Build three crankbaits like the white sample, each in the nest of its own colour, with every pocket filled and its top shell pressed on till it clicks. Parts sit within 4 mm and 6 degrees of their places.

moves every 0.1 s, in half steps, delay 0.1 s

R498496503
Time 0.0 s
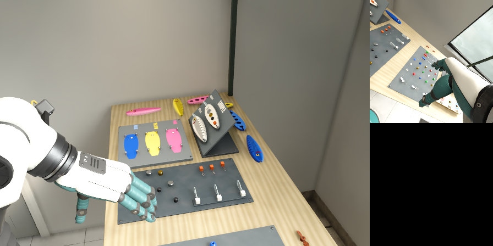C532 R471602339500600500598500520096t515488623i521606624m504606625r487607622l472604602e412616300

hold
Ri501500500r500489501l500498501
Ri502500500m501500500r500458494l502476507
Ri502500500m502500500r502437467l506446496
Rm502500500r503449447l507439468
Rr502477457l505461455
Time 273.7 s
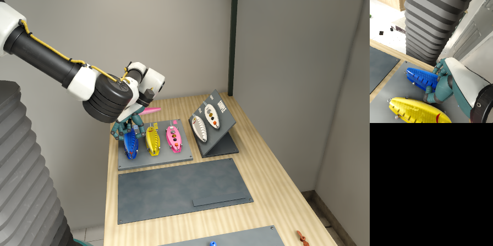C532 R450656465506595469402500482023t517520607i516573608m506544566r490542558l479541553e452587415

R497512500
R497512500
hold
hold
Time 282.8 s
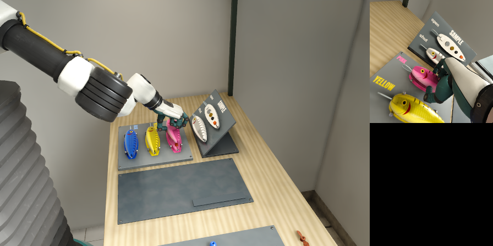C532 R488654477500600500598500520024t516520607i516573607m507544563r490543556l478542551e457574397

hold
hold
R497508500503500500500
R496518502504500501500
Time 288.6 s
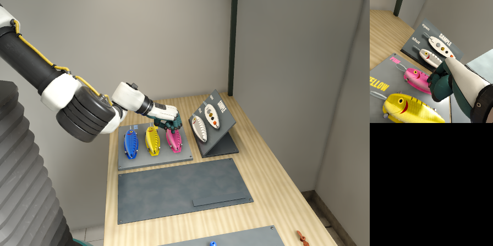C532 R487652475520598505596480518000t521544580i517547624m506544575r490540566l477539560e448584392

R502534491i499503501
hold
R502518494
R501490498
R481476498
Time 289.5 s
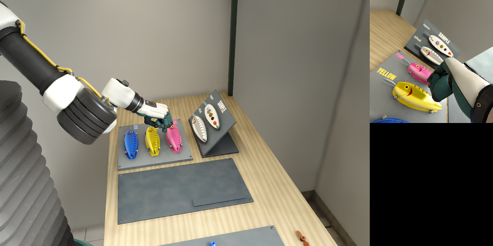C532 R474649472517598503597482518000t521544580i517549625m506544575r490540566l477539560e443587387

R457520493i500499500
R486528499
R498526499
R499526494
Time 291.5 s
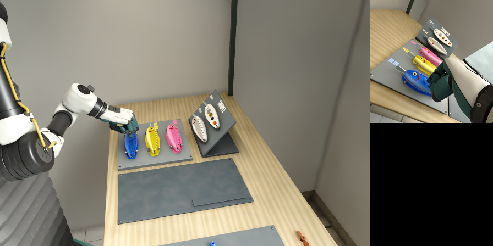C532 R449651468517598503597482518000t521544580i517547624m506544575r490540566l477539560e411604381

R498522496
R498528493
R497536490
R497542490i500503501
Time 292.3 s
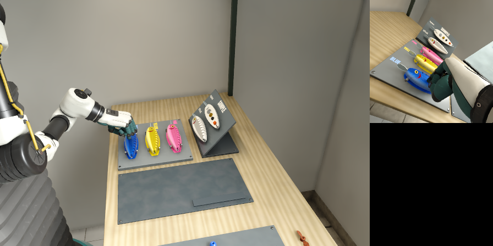C532 R448652467520598506596479518000t521544580i517547624m506544575r490540566l477539560e408604380

hold
Ri500501500
hold
R497490500
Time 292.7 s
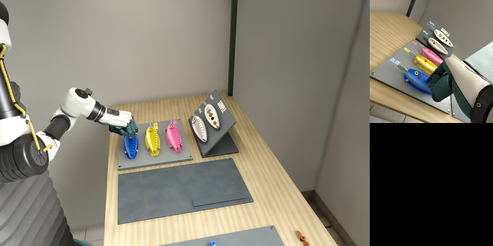C532 R449652468520598506596479518000t521544580i517547624m506544575r490540566l477539560e408604380

R500466500i499503501
R500438503i499503501
R499420502i500502501
R498420503
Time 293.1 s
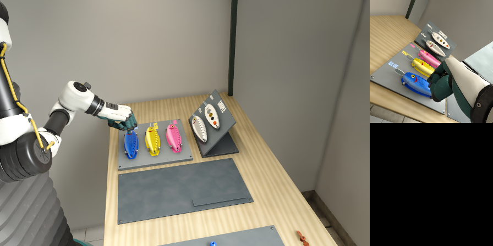C532 R449645468520598506596479518000t521544580i517549625m506544575r490540566l477539560e410603380

R498434503i500499500
R498452503
R498474503
hold
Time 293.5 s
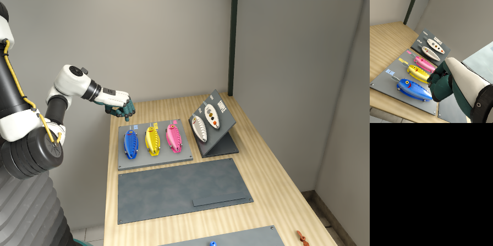C532 R449633468520598506596480518000t521544580i517547624m506544575r490540566l477539560e417601380

hold
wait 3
R499498504
hold
hold
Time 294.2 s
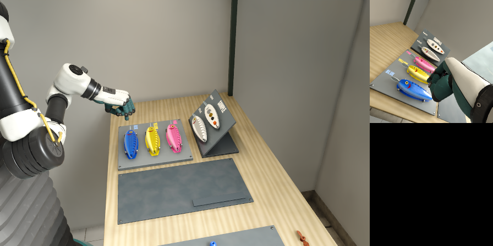C532 R449633468520598506596480518000t521544580i517547624m506544575r490540566l477539560e418601381

hold
Rt500500501i500503501
Rt499500511i499515504m500500508r500499503
Rt497487534i499533505m499506527r499497519l501498510
Rt495460542i501543502m498533545r498519546l500506534
Rt495449530i504538498m498557540r497552552l495536547
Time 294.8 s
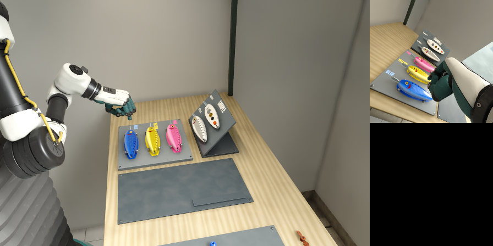C532 R449633468520598506596480518000t520543594i516562628m506543585r490538572l478538562e418601381

Rt497457510i505528495m499547523r498566533l493560533
Rt499477499i503515496m500529504r499548509l495557508
Rm500514500r500519498l498532494
Rm500509499r500507499l500513494
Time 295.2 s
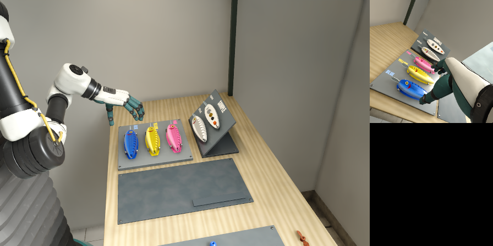C532 R449633468520598506596480518096t515490624i521602626m504600626r487602623l472597606e418601381

hold
Rr500503500
hold
hold
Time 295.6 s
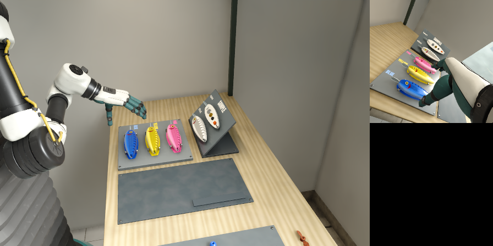C532 R449633468520598506596480518096t515488623i521602625m504607625r487607622l472604602e418601381

hold
hold
hold
hold
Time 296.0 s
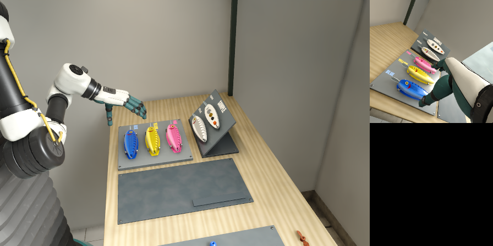C532 R449633468520598506596480518096t515488623i521602625m504607625r487607622l472604602e418601381

hold
hold
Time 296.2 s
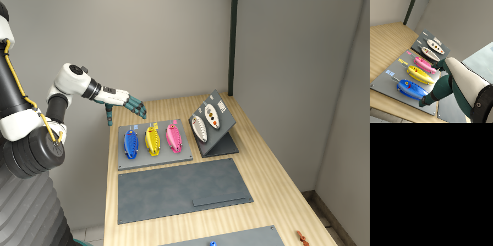C532 R449633468520598506596480518096t515488623i521602625m504607625r487607622l472604602e418601381

hold
hold
hold
hold
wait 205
done
